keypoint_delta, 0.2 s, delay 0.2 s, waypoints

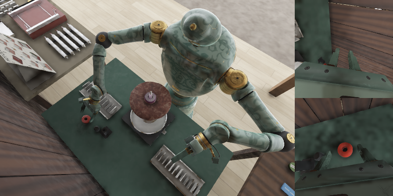R -364 969 328, -48 71 -52, -73 0 68, 82. L 136 692 48, -78 42 -46, -35 -91 -22, 28. Base. Camera 1018, 3 90 43, 100 -3 0

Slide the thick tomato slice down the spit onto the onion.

R490531490499499499499498499 L500500500500500500500499500 B500500500
